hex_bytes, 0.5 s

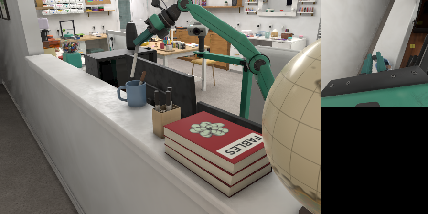R -89 145 1035, -80 59 11, 33 28 90, 13. Camera 389, -1 37 93, 100 4 0

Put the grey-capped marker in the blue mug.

7C082484C7F2807805FF8
